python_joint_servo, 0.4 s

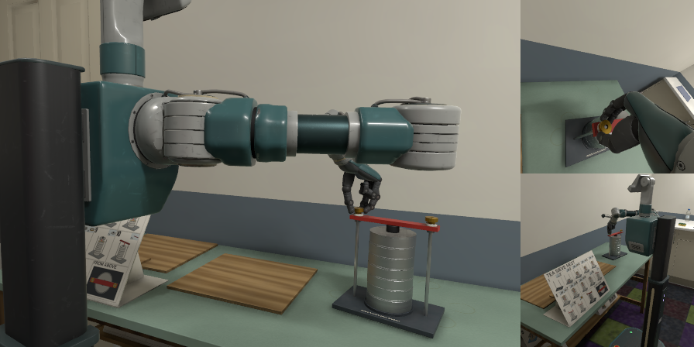R joints 89 66 -85 116 54 -92 89, 528 -286 247, 1 2 -100, 77 -64 -1, 19, tips 15 28 124, 24 61 125, 7 63 125, -10 41 57, -21 41 52. Torso joints 725. Base. Camera -368 -553 416, 84 53 -10, 53 -85 2
arm.servo_j([1.548, 1.149, -1.492, 2.030, 0.951, -1.600, 1.552])
arm.gripper.move(0.019)
arm.move_thumb(0.015, 0.028, 0.124)
arm.move_index(0.024, 0.061, 0.125)
arm.move_middle(0.007, 0.063, 0.125)
arm.move_ring(-0.010, 0.041, 0.057)
arm.move_little(-0.021, 0.041, 0.052)
torso.move(0.725)
base.move(0.000, 0.000, 0.000)

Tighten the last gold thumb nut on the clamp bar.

arm.servo_j([1.522, 0.983, -1.461, 1.895, 0.995, -1.942, 1.995])
arm.move_index(0.024, 0.062, 0.125)
arm.move_middle(0.007, 0.063, 0.124)
arm.move_ring(-0.009, 0.041, 0.057)
arm.move_little(-0.021, 0.040, 0.052)
